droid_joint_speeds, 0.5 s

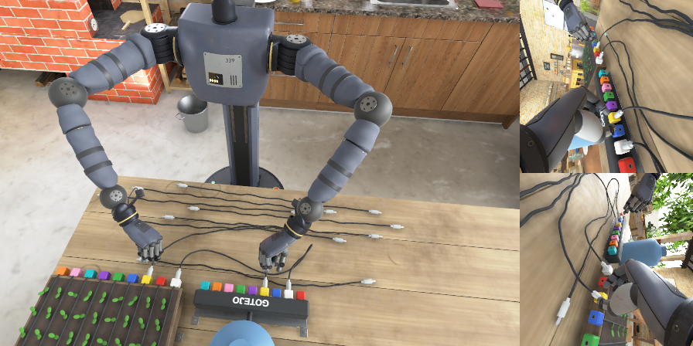R joints 92 32 -132 78 -5 6 57, 656 -145 78, 54 -4 -84, 12 99 3, 10, tips 15 29 124, 15 65 125, 7 43 74, -10 41 65, -21 39 59. L joints 96 45 -135 86 4 3 45, 635 236 92, 54 11 -83, -23 97 -2, 10, tips 15 -29 124, 15 -65 125, 6 -43 74, -10 -40 66, -21 -39 60. Torso joints 748. Base. Camera 971 241 990, -61 -8 -79, -14 99 1

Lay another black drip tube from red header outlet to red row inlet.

[0.10, -0.03, -0.08, 0.37, 0.29, -0.89, 0.22, 0.90, 0.000, 0.000, 0.000, 0.000, 0.000, 0.000, 0.000, 0.000, 0.000, 0.000, -0.002, 0.002, 0.000, 0.000, 0.000, -0.13, 0.31, 0.19, 0.23, -0.10, -0.57, 0.21, 0.90, 0.000, 0.000, 0.000, 0.000, 0.000, 0.000, 0.000, 0.000, 0.000, 0.000, 0.000, 0.000, 0.000, 0.000, 0.000, 0.002, 0.000, 0.000, 0.000]
